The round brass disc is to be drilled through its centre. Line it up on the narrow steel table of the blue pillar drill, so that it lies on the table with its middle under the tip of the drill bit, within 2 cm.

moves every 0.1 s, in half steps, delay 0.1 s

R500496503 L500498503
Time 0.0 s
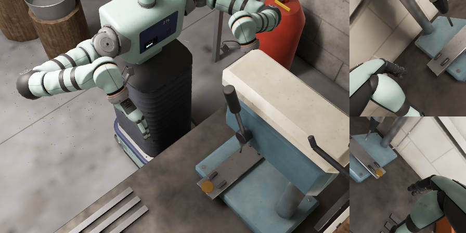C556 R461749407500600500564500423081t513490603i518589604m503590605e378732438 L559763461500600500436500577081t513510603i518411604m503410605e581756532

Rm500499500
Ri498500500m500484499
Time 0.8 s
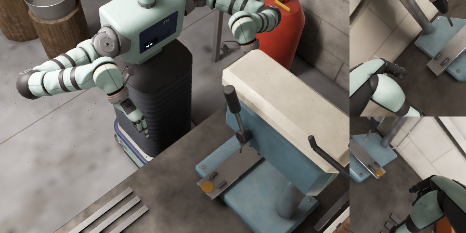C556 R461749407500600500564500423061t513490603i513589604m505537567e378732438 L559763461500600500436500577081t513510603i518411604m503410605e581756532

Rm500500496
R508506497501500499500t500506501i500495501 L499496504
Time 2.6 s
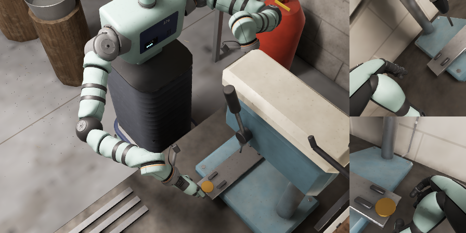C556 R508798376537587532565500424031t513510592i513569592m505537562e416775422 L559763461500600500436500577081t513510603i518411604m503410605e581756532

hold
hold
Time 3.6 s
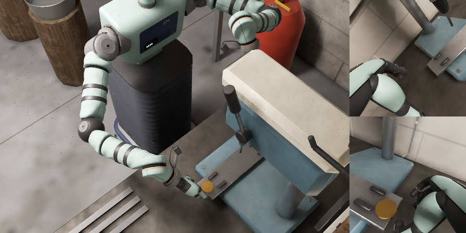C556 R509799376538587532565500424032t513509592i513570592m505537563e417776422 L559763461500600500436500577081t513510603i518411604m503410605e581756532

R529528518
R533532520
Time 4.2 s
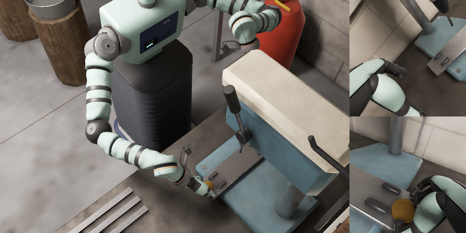C556 R517808380538587533565501424032t513509592i513570592m505537563e423780423 L559763461500600500436500577081t513510603i518411604m503410605e581756532

hold
R500504503
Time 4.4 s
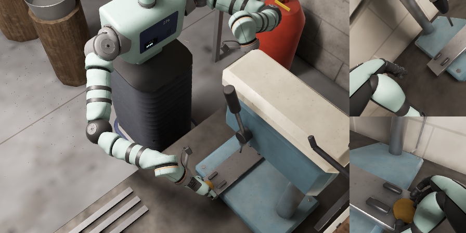C556 R517808381538587533565500424032t513509591i513570592m505537563e423781423 L559763461500600500436500577081t513510603i518411604m503410605e581756532

Rt499499500
hold
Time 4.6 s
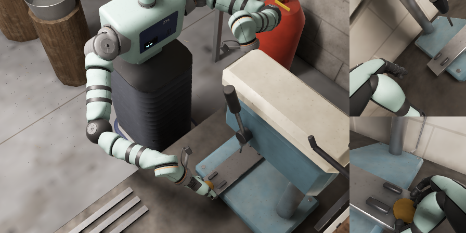C556 R517808381538587533565500424032t513509591i513570591m505537563e423781423 L559763461500600500436500577081t513510603i518411604m503410605e581756532

hold
Rt500504499i501495500
hold
Ri500495500
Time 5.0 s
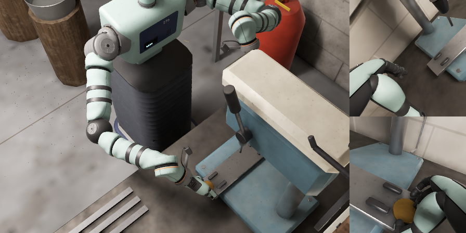C556 R517808380538587533565500424031t514509591i513569591m505537563e423781423 L559763461500600500436500577081t513510603i518411604m503410605e581756532

Rt500505500i500495500
Ri500495500
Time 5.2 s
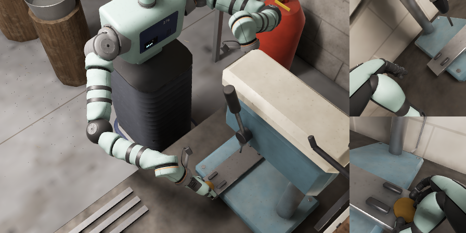C556 R517808380538587533565500424026t514512590i514566591m505537563e423781423 L559763461500600500436500577081t513510603i518411604m503410605e581756532

Rt500503500i500498500
Rt499501500m500500499
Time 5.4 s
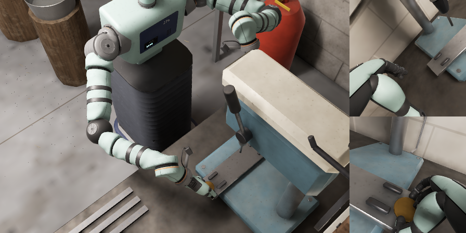C556 R517808381538587533565500424024t514514591i514564591m505537563e423781423 L559763461500600500436500577081t513510603i518411604m503410605e581756532

Rt499503499i500497499m500500497
R497496503
R497490503i500496500m500500497
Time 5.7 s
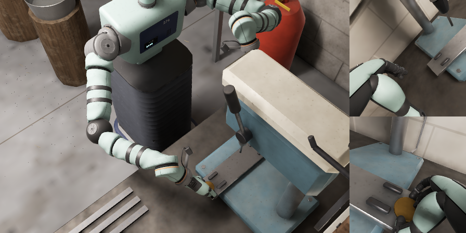C556 R517808381538587533565500424024t514514590i514564591m505537561e423781423 L559763461500600500436500577081t513510603i518411604m503410605e581756532

R500484503m500500497
R500476503t500501500i500497500
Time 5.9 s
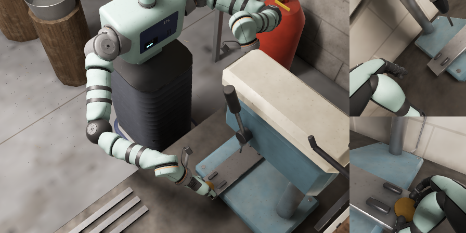C556 R517808381538587533565501424024t513514590i513564591m505537559e423781423 L559763461500600500436500577081t513510603i518411604m503410605e581756532

R499474504m500500498
R499474504
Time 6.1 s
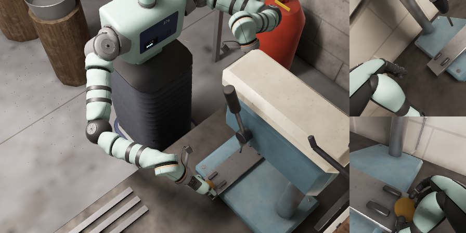C556 R517805381538587533565501424024t513514591i513564592m505537557e423780423 L559763461500600500436500577081t513510603i518411604m503410605e581756532

R499480501
hold
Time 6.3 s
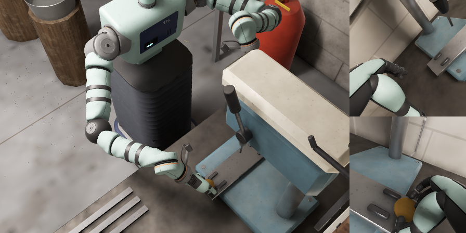C556 R517803381538587533565500424024t514514591i513564592m505537557e423778423 L559763461500600500436500577081t513510603i518411604m503410605e581756532

hold
hold
hold
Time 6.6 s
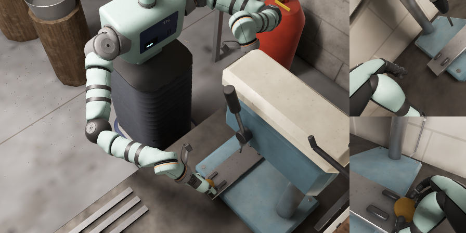C556 R517803380538587533565501424024t514514591i513564592m505537557e423778422 L559763461500600500436500577081t513510603i518411604m503410605e581756532

R516496518
R537496534
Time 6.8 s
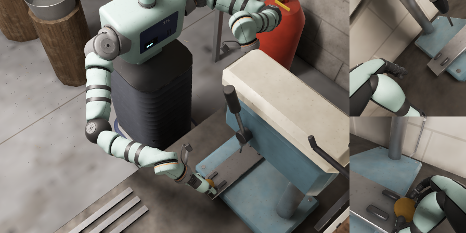C556 R518803381538587533565501424024t514514591i513564592m505537557e423778422 L559763461500600500436500577081t513510603i518411604m503410605e581756532

R556496546
R569494555
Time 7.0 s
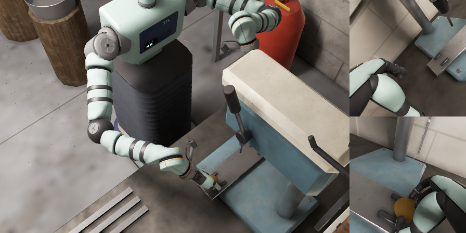C556 R525803387538587533565501424024t514514591i513564592m505537557e427779423 L559763461500600500436500577081t513510603i518411604m503410605e581756532

R572496560
R571500559
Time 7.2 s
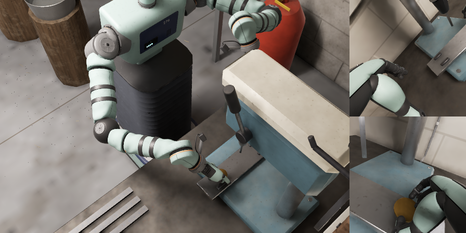C556 R533803393538587533565501424024t514514591i513564592m505537557e433779423 L559763461500600500436500577081t513510603i518411604m503410605e581756532

R562506551
R549512542
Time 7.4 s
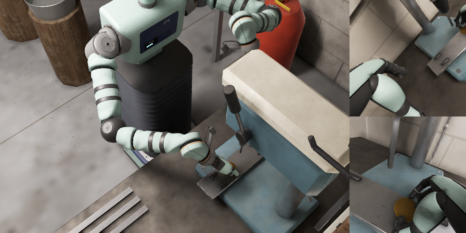C556 R539803398538587533565501424024t514514591i513564592m505537557e436779424 L559763461500600500436500577081t513510603i518411604m503410605e581756532

R531516528
R516514518
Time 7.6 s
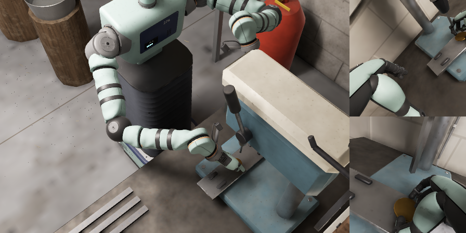C556 R544806402538587533565501424024t514514591i513564592m505537557e441781426 L560763461500600500436500577081t513510603i518411604m503410605e581756532

R508512510
R502508504
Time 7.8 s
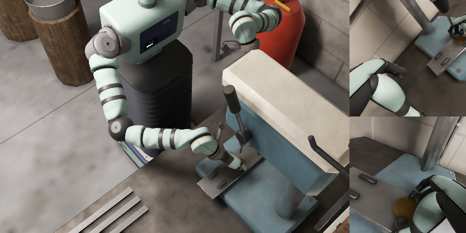C556 R545807403538587533565501424024t514514591i513564592m505537557e442781426 L560763461500600500436500577081t513510603i518411604m503410605e581756532

hold
hold
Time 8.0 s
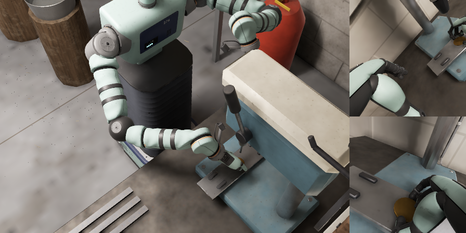C556 R545808403538587533565500424024t514514591i513564591m505537557e442782426 L559763461500600500436500577081t513510603i518411604m503410605e581756532

hold
Rt500501500i500499500
R499496501t500501500i500500501
Rt500499500i500501500
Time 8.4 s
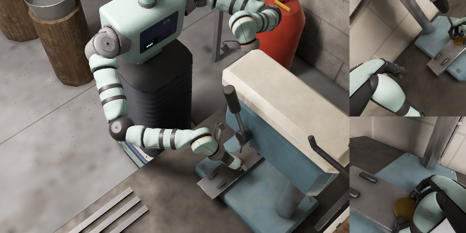C556 R545808403538587533565500424024t514514591i513564591m505537557e442782426 L559763461500600500436500577081t513510603i518411604m503410605e581756532

R499494501t500498500i500502500
R496490499t499497500i500503500
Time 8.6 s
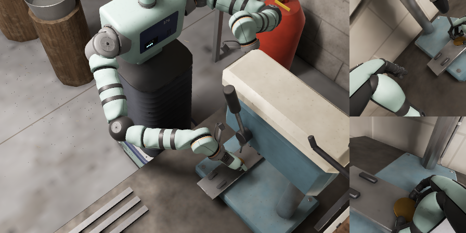C556 R545808403538587533565500424024t513514591i513564592m505537557e442782426 L559763461500600500436500577081t513510603i518411604m503410605e581756532

R490484496t499495501i499505500m500500501
R484474494t499491507i499510507m500500503
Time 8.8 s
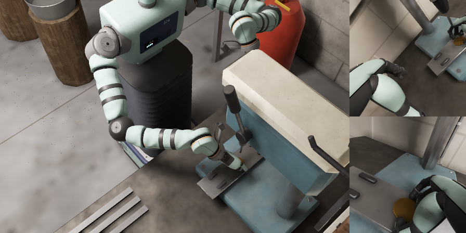C556 R545807402538587533565501424028t513511591i513567592m505537557e442781426 L560763461500600500436500577081t513510603i518411604m503410605e581756532

R478466491t500489511i499514513m500500504
R464456489t499485511i500512512m500500504
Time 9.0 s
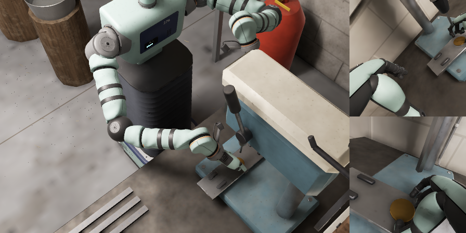C556 R543805402538587533565501424033t513508593i512571594m505537558e441781425 L560763461500600500436500577081t513510603i518411604m503410605e581756532

R448448485t501486506i501512504
R436446485m500500502
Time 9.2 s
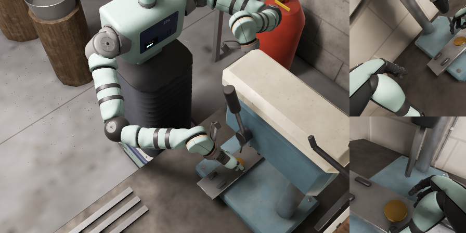C556 R538799400538587532565500424052t512496604i512584605m505537561e435777423 L560763461500600500436500577081t513510603i518411604m503410605e581756532

R427448485t501496499
R434458489
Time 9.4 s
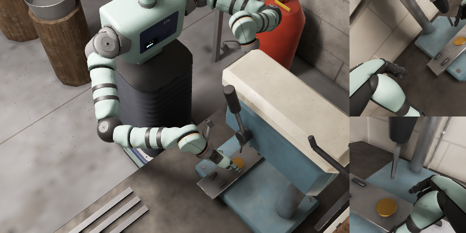C556 R531794398538587532565500424059t513491604i513588604m505536562e428775422 L559763461500600500436500577081t513510603i518411604m503410605e581756532

R447468493
R470482497t499499500
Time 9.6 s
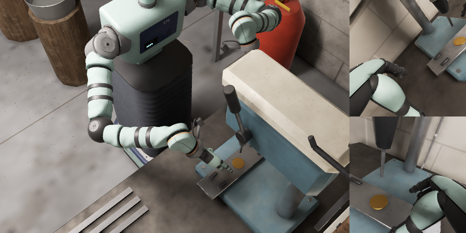C556 R525790396538587532565500424060t513490603i513589604m505536562e425774421 L559763461500600500436500577081t513510603i518411604m503410605e581756532

hold
hold
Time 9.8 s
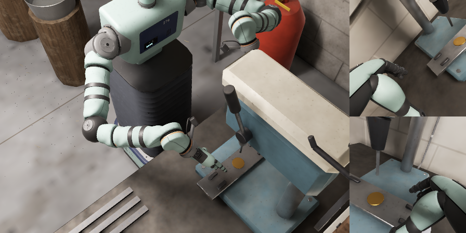C556 R522788396538587533565500424061t513489603i513589604m505537562e422773421 L559763461500600500436500577081t513510603i518411604m503410605e581756532

R500496503
hold
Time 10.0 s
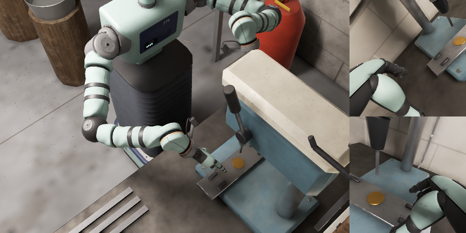C556 R522789396538587533565500424061t512489603i513589604m505537562e422773421 L559763461500600500436500577081t513510603i518411604m503410605e581756532

hold
hold
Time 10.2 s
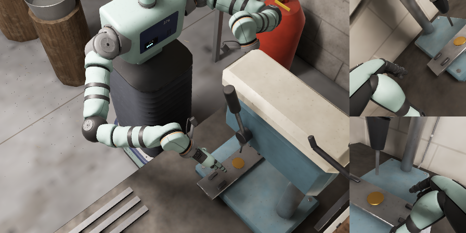C556 R522788396538587533565501424061t512489603i513589604m505537562e422772421 L559763461500600500436500577081t513510603i518411604m503410605e581756532

hold
hold
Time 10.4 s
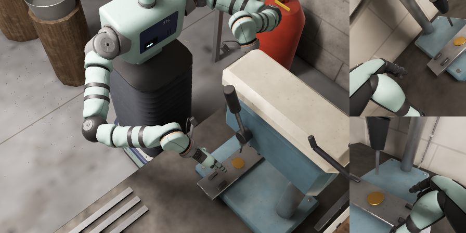C556 R522788396538587533565501424061t512489603i513589604m505537562e422772421 L559763461500600500436500577081t513510603i518411604m503410605e581756532

hold
hold
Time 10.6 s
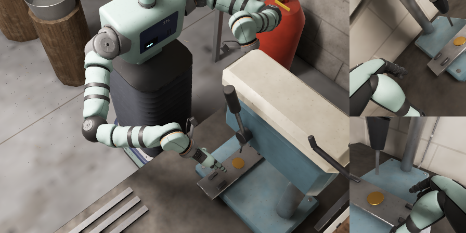C556 R522788396538587533565501424061t512489603i513589604m505537562e422772421 L559763461500600500436500577081t513510603i518411604m503410605e581756532

hold
hold
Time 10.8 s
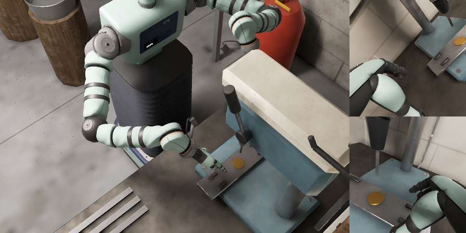C556 R522788396538587533565501424061t512489603i513589604m505537562e422772421 L559763461500600500436500577081t513510603i518411604m503410605e581756532

done
